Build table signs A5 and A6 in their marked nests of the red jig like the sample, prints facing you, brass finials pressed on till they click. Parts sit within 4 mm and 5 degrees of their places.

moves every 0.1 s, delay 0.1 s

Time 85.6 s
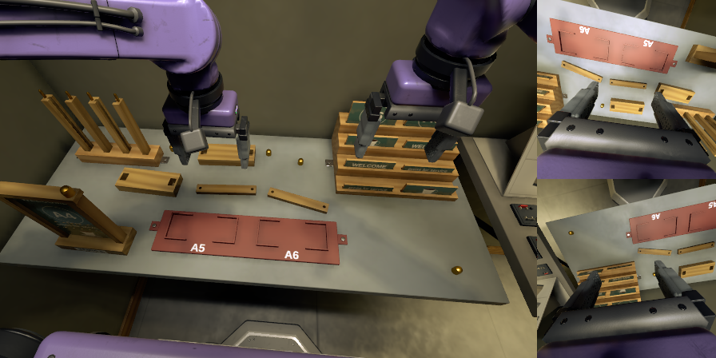C555 R549573309500600500400500508094e611521253 L479589319500600500400500508094e409516274 E504555

hold
R500497500 L500497500
R500491500e500491500 L500491500e500491500
R500481500e500482500 L500481500e500482500
R500472500e500473500 L500472500e500473499
R500465499e499469499 L500465499e500469498
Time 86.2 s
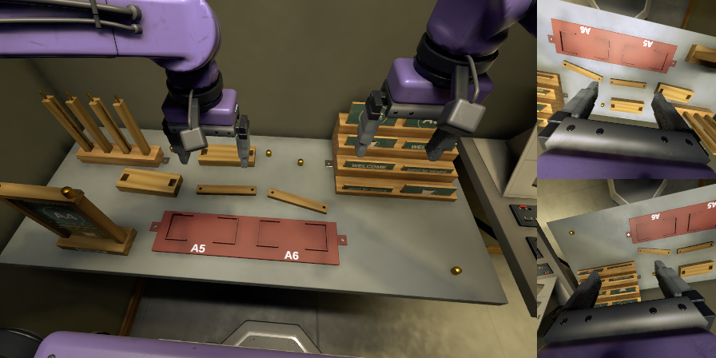C555 R549573309500600500400500508094e611521253 L479588319500600500400500508094e409516274 E504555

R500466499e499469499 L500466500e500469498
R500468500e499470499 L500468500e500470499
R500471500e500471500 L500471500e500471500
R500476501e501472501 L500476500e500472502
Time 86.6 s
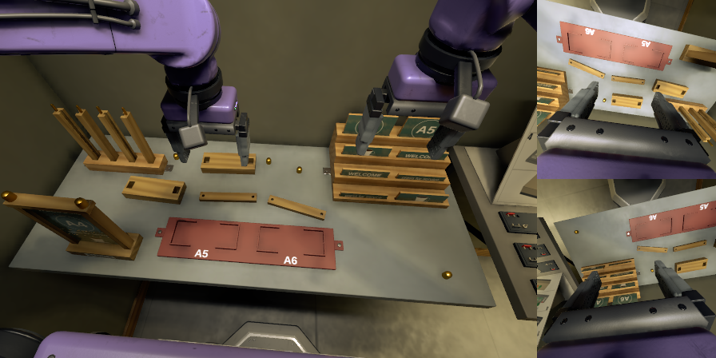C555 R549571309500600500400500508094e610521253 L479587319500600500400500508094e409516274 E504555

R500484500e501479501 L500484500e500479502
Re501488501
hold
R500499500
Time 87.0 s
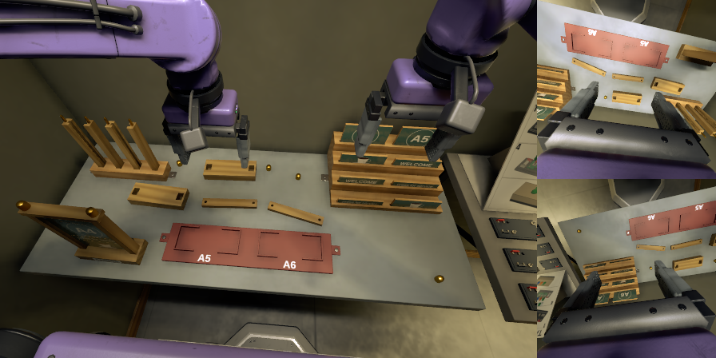C555 R549573309500600500400500508094e611521253 L479589319500600500400500508094e409516274 E504555

hold
hold
R502498502500505500500 L496496502500505500500
R505497504500511500500 L492494504500511500500
R509496506500517500500 L488490507500517500500
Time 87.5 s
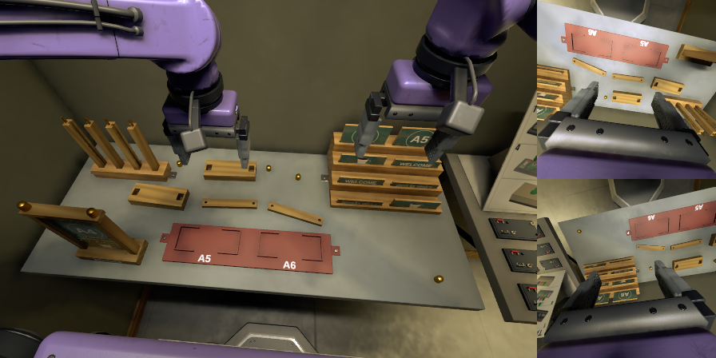C555 R549573309500600500400500508094e611521253 L478589319500600500400500508094e409516274 E504555

R511496508500522500500 L484488508500522500500
R512495509500525500500 L483486509500525500500
R513495510500526500500 L482486509500526500500e483513502
R513494510500527500500 L481486510500526500500e484513503
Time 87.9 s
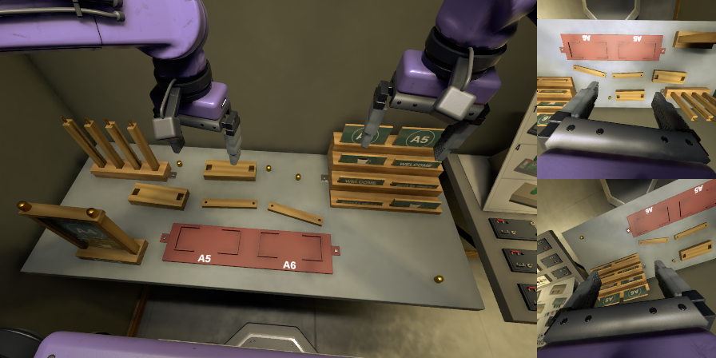C555 R552572312500600500404500528094e611521252 L474585321500600500404500528094e405518274 E504555

R514495510500527500500 L481486511500526500500e484514503
R513495510500527500500 L481486511500526500500
R513495509500526500500 L481486510500527500500
R513494510500526500500 L481485510500527501500
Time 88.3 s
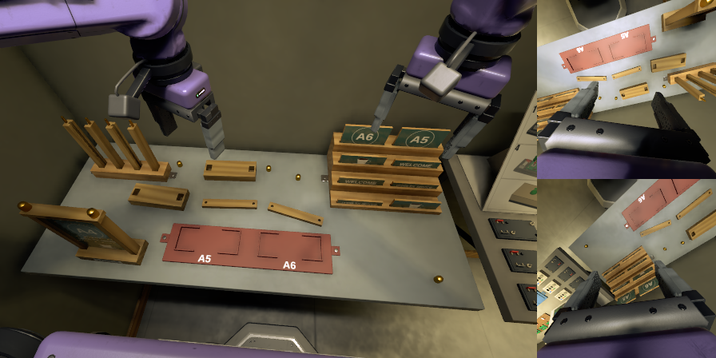C555 R556570315500600500416500554094e611521252 L469581324501600500416500554094e400523275 E504555

R513494509500526500500 L481486510500527501500
R514494510500526500500 L481485510500526501500
R514495510500526499500 L481486510500526500500
R514495510500527499500 L481485510500526500500e491511502
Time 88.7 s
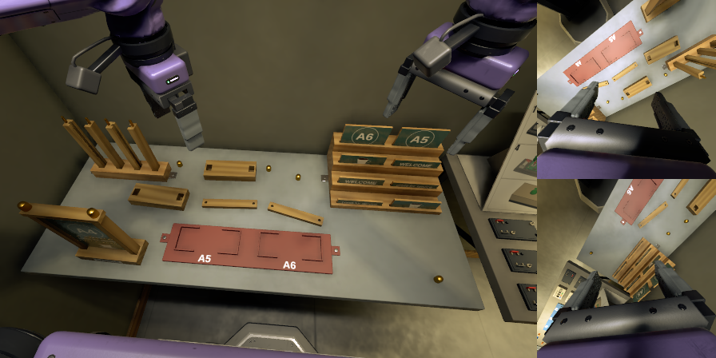C555 R560569318499600500434500575094e611521252 L463577327500600500434500575094e397526275 E504555

R513495510500527499500 L481486510500526500500
R513495510501527500500 L481486510500526500500
R513495510501526500500 L481486510500527500500
R513494509500526500500 L481486510500527500500
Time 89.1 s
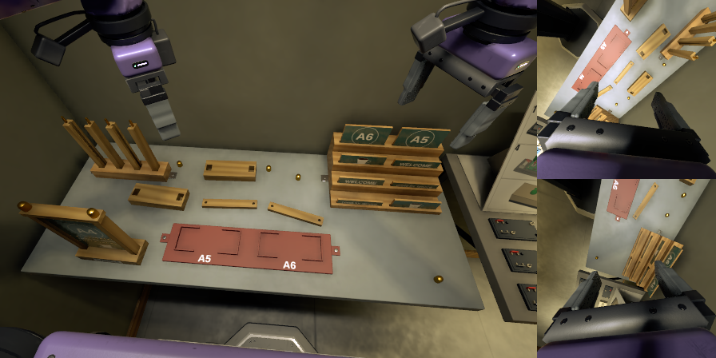C555 R564567321500600500458500591094e611520252 L457572330500600500458500591094e395529275 E504555

R513494509500526500500 L482485510500527500500
R513495509500526500500 L481485510501526501500
R513495509500526500500 L482486510501525501500
R512496508500522500500 L484488509500522501500
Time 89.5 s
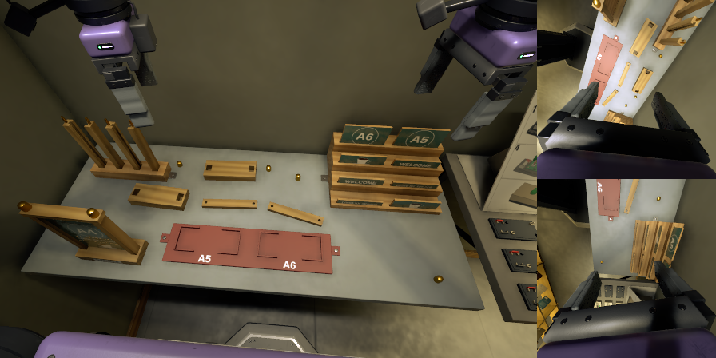C555 R568566324500600500484500599094e610520252 L451568333501600500485500599094e393531276 E504555

R510496507500518500500 L487490507500518500500
R506498505500512500500 L492494505500512500500
hold
L498499501
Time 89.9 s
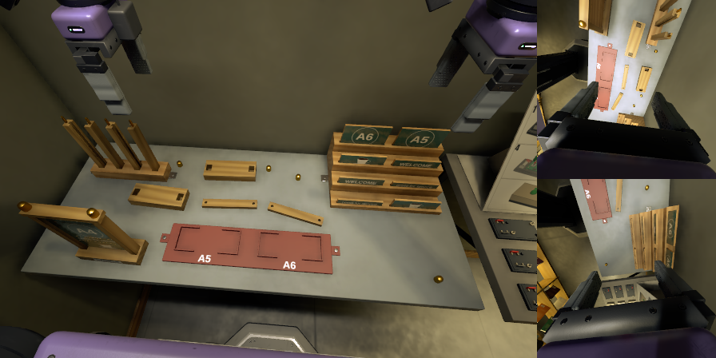C555 R571564326500600500506500600094e610520252 L447565336500600500506500600094e392532276 E504555

hold
hold
hold
B500500503
B500500513
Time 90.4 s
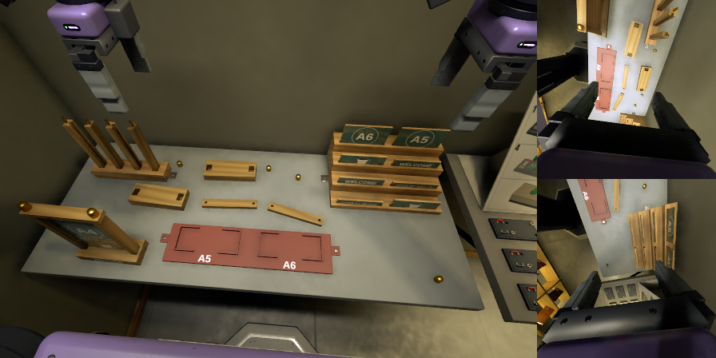C555 R571564326500600500508500600094e610520252 L447564336500600500508500600094e392532276 E504555

B500500527
L498500499 B500500543
R497499500 Le498503501 B500500556
B500500567
